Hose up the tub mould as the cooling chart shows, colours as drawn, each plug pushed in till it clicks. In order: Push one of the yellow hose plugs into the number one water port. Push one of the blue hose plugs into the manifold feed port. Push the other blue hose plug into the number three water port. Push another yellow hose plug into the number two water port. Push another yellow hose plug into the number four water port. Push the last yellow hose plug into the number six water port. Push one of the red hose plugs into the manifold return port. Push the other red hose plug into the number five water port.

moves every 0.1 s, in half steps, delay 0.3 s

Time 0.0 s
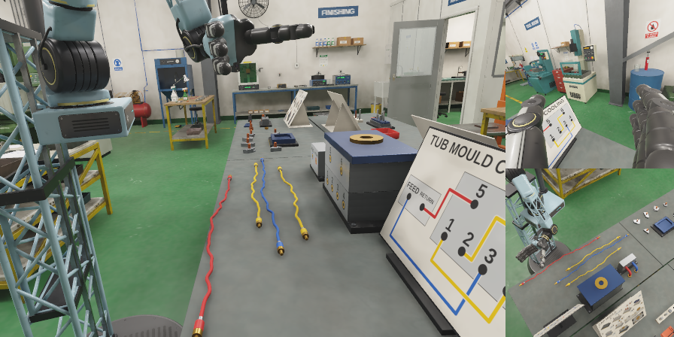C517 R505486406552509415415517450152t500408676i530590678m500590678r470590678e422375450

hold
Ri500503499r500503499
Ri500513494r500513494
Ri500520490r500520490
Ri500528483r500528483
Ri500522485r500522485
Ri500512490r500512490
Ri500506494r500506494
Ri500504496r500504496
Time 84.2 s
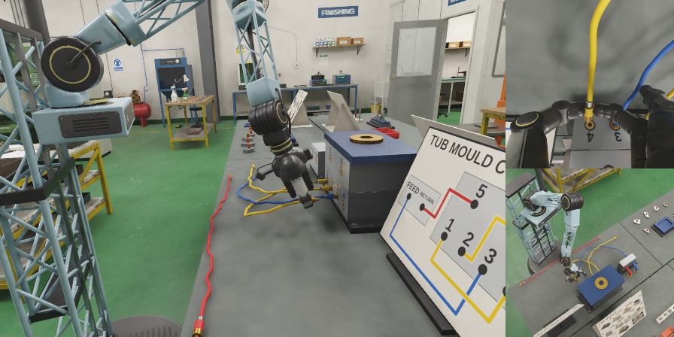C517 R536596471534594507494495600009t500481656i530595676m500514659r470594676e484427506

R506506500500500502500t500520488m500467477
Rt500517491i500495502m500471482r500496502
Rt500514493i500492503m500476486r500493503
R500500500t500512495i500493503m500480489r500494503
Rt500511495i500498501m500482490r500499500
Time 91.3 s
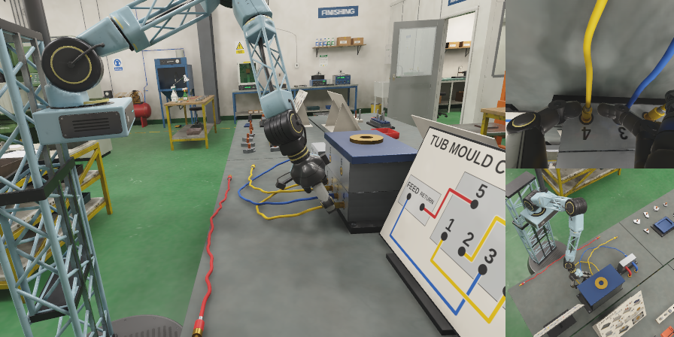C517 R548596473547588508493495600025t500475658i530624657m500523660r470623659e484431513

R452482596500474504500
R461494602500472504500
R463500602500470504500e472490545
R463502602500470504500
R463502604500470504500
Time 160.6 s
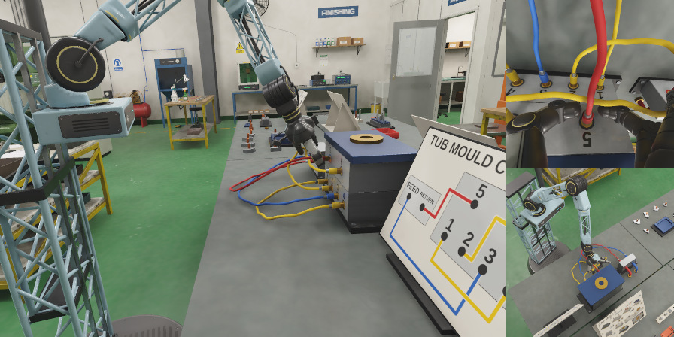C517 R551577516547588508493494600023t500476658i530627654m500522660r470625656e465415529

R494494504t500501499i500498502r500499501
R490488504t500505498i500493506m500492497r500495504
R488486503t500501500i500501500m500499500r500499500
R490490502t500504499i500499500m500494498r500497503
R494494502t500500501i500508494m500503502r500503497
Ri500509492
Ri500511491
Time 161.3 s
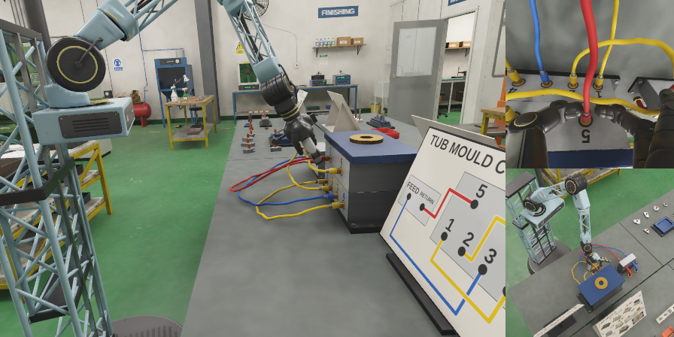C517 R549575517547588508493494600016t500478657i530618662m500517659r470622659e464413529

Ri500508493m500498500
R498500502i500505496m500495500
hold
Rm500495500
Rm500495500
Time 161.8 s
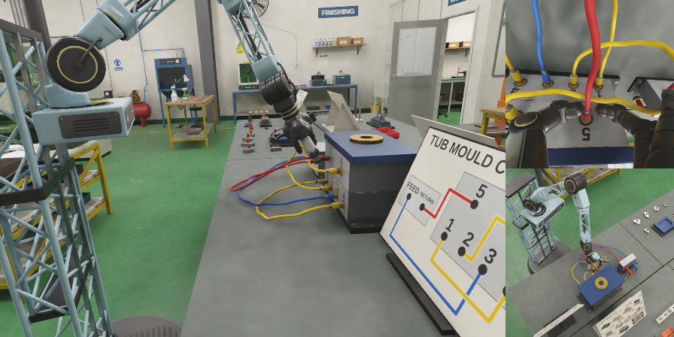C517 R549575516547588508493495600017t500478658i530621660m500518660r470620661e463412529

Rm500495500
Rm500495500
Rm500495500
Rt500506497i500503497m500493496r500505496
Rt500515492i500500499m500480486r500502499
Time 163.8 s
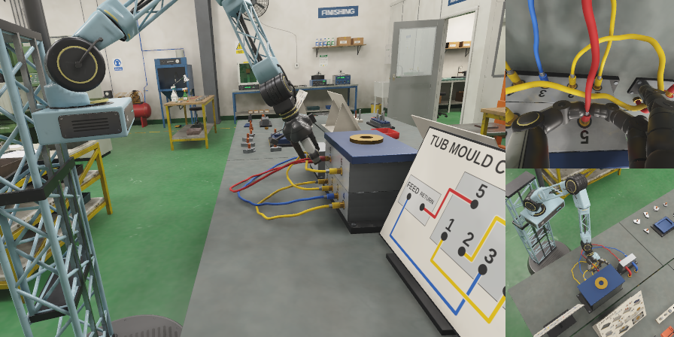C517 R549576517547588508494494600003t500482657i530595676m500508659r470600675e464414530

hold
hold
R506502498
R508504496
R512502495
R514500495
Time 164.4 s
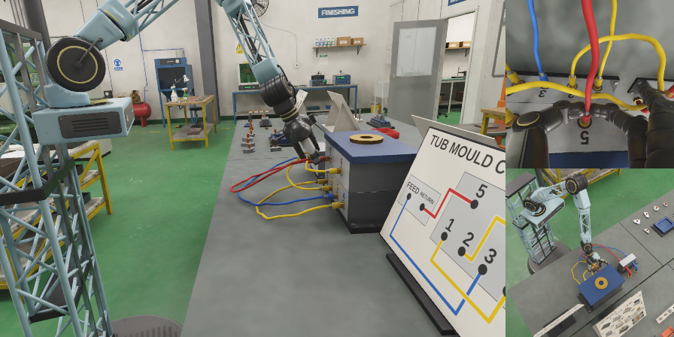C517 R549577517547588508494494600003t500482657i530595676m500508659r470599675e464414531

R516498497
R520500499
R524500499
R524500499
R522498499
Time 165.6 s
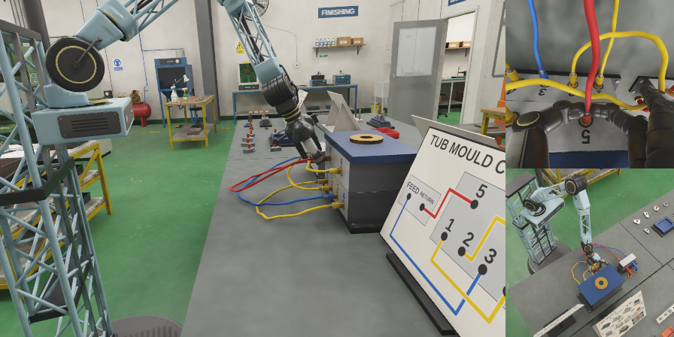C517 R550576517547588508494495600003t500482657i530595676m500509659r470599675e465414529

R498502500t500499500i500524486m500505499r500520487
R498502500t500494501i500522486m500513500r500520486
Rt500494501i500519486m500514500r500514489
R498500502t500499501i500518484m500506501r500505495
R492488502t500499501i500520482m500502501r500505496
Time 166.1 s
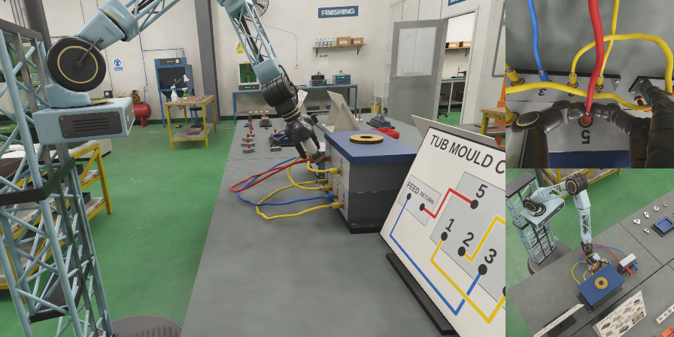C517 R550577517547588508494495600009t500481657i530612667m500513659r470617664e465414530

R484474501t500497500i500519482m500502501r500503497
R470454501t500493500m500506500
R458442504t500490500m500509500
R448432506502502502500t500488500i500511488m500511500
R438428507502502504500t500488504m500512504
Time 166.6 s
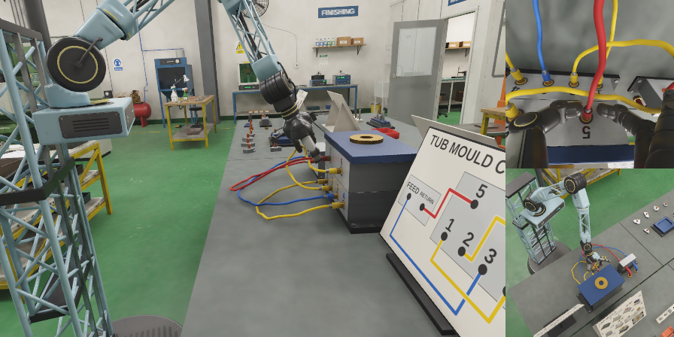C517 R547572516547588508493495600024t500476658i530624658m500523660r470624657e461410528

R428428507502502506500t500489508m500512509
R422432512502500506500
R425440514504500506500i500519482
R431448515506500508500i500524477
R443460517i500531471
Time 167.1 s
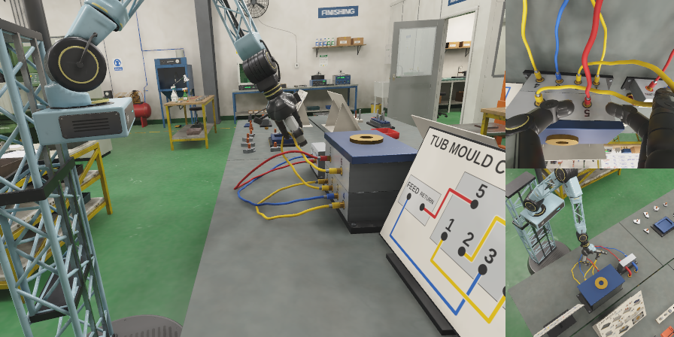C517 R532555515545589506494497600057t500460664i530611668m500540668r470625657e445392521

R455472516508498506500i500540465
R467486522i500544461
R475492523t500499500
Ri500548459
hold
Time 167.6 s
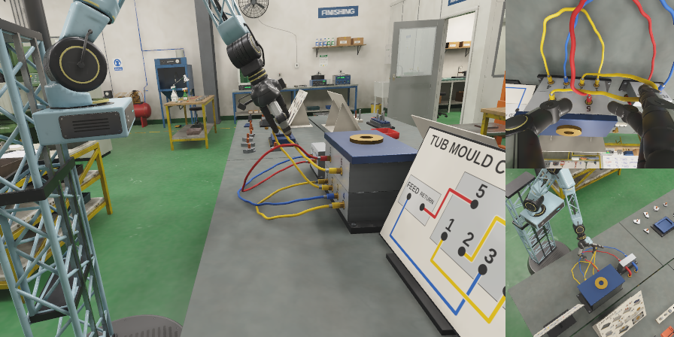C517 R523546514544590502496500600059t500458666i530592679m500541669r470625657e434384515

Ri500549458
hold
Ri500550457
hold
Ri500550456
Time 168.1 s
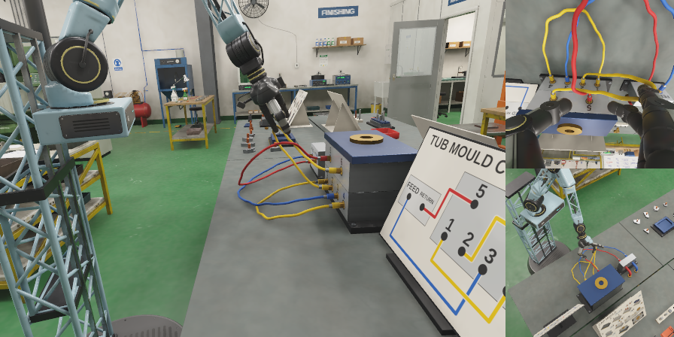C517 R523546514544590501497501600060t500457667i530593679m500541669r470625657e433383516

R479502521514494505500
R479502519512496505500i500550456
R481504515508498506500i500550455
R484506509504502506500i500550455
R488508505500506506500i500549455
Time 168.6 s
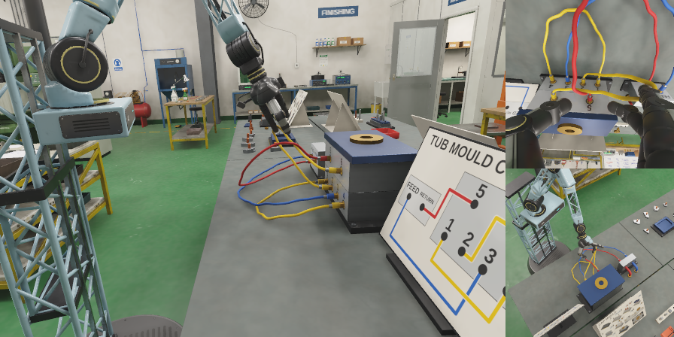C517 R523546514544590500497502600060t500457667i530594678m500541669r470625657e433384517

R490508500496510504500
R490506498492512504500i500542459
R488506499492512506500
R488502497492514506500i500533465
R488498495490514506500i500531464
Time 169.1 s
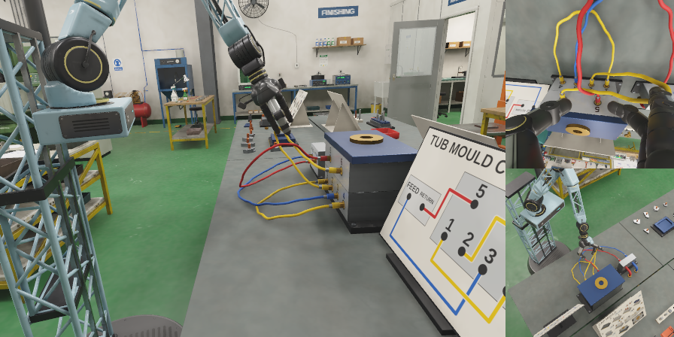C517 R523547511543589484507514599060t500457667i530613667m500541669r470625657e432387526

R484496497490514506500
R482496499490516506500
R480494497490516506500
R480492495490516506500i500516478
R480492495490516508500i500514481
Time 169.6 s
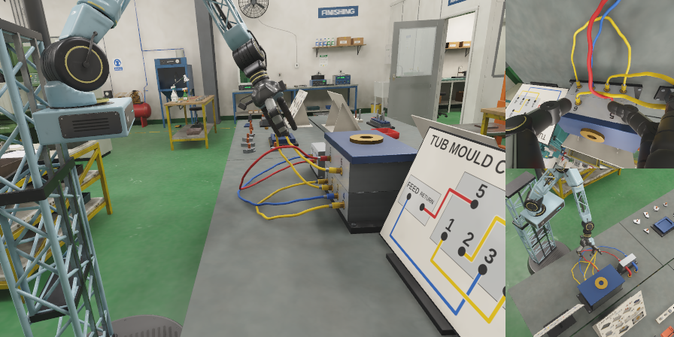C517 R521548507536586464522530593060t500457667i530630651m500541669r470625657e434390530

R478490493490518508500i500512484
R476482491490518508500i500509487
R470472493492516508500i500506491
R466462496494516508500i500504494
R466456496496512508500i500503495
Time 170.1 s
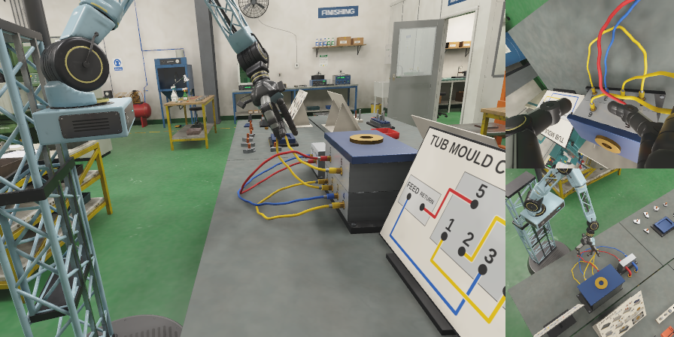C517 R516545504524581447534544583060t500457667i530636645m500541669r470625657e436392532

R468454497498508506500i500503495
R468456499498508506500i500504494
R470458501500506504500i500505493
R476468503502504504500i500507491
R482478497i500501499
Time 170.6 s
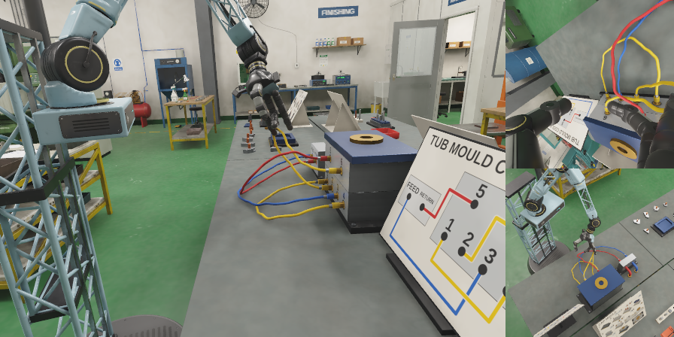C517 R508535502513578439540552575060t500457667i530627654m500541669r470625657e432388528

R492490496i500498502
Ri500497503
Ri500497503
R500500498
hold
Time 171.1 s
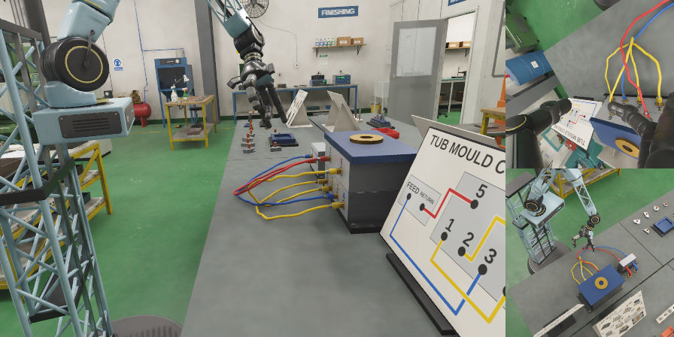C517 R504530503511579440540552575060t500457667i530626655m500541669r470625657e428384525

hold
hold
R500502510504496498500
R503506522508490496500
R506508536514482489500
R506512546517476487500
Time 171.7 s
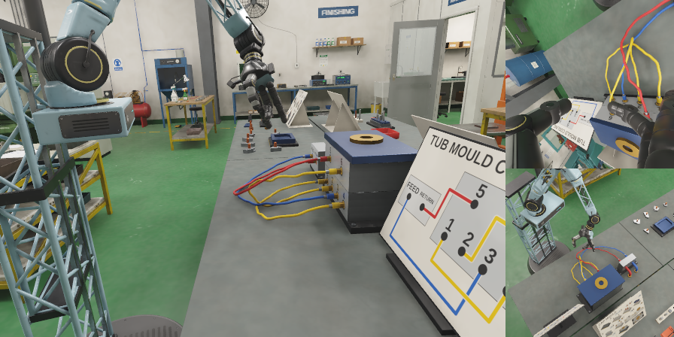C517 R505530503512579440540551576060t500457667i530624657m500541669r470625657e428384524

R505512554521474485500
R507514556523472485500
R509514558523470487500
R509516558525470487500
R509516558528472489500
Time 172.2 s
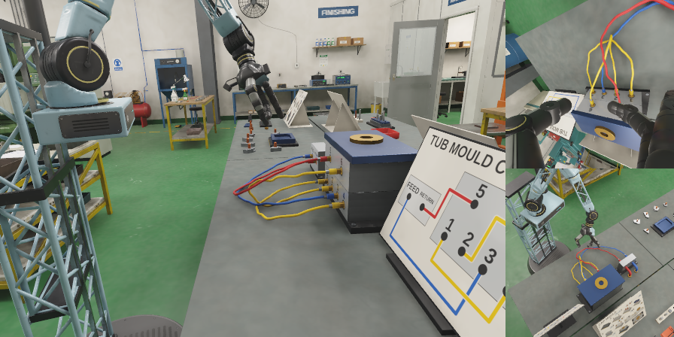C517 R507533516531585458528535590060t500457667i530624657m500541669r470625657e421381523

R507514558528472489500
R506512552524474491500
R506512546522478493500
R506512538520482495500
R505510530516486497500
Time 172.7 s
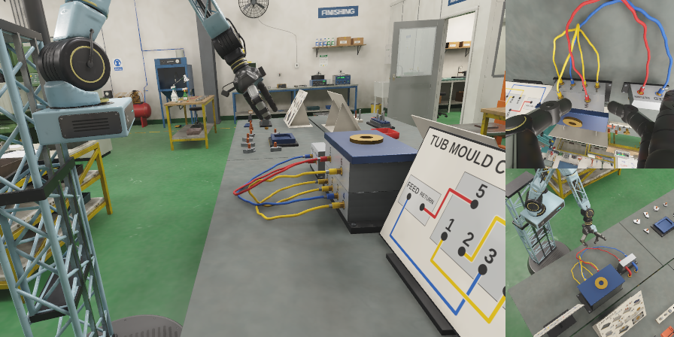C517 R509537531546588487506512599060t500457667i530624657m500541669r470625657e416380525

R503504520510490498500e467524566
R502500508506494498500e474518547
Re485510525
R502498500
R502500500
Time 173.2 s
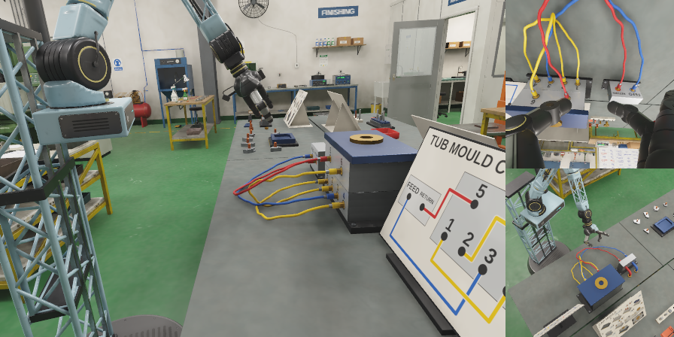C517 R510540539549587502495500600060t500457667i530624657m500541669r470625657e410385538

hold
hold
hold
hold
hold
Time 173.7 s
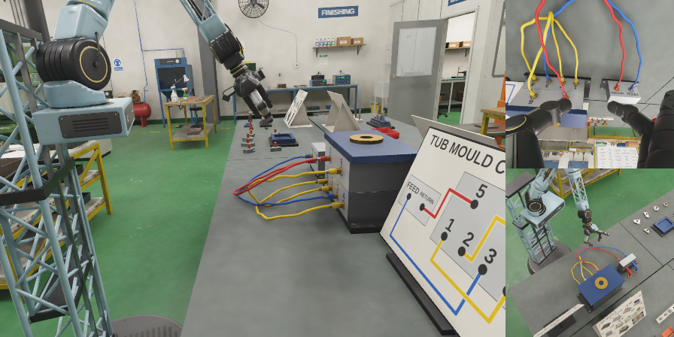C517 R510540539549587503495500600060t500457667i530624657m500541669r470625657e409385539

hold
hold
hold
hold
hold
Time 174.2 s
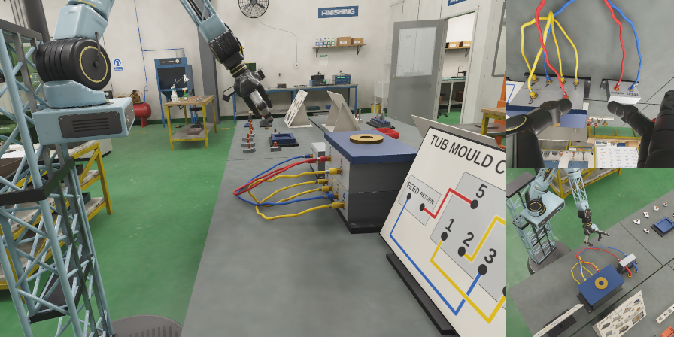C517 R510540539549587503495500600060t500457667i530624657m500541669r470625657e409385539

hold
hold
hold
hold
hold
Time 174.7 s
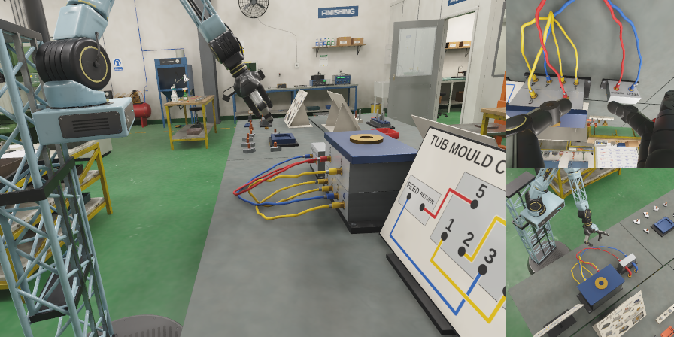C517 R510540539549587503495500600060t500457667i530624657m500541669r470625657e409385539

done
